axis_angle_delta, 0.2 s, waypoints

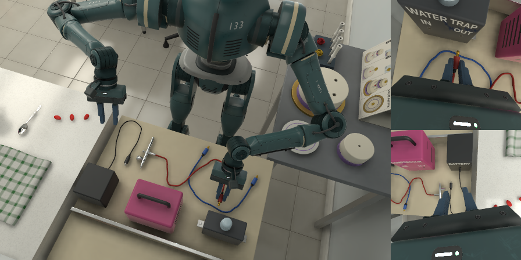R 407 -267 209, 49 9 -87, 18 -98 0, 32. L 505 152 56, 50 -3 -87, -6 -100 0, 13. Base. Camera 827 100 1071, -47 -9 -88, -26 96 4

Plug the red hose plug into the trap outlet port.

right position: 0.0 0.0 0.0; rotation: 0.08 0.22 0.97 0.9
left position: 0.6 0.0 0.0; gripper: 0.0
base: 0.0 0.0 0.0
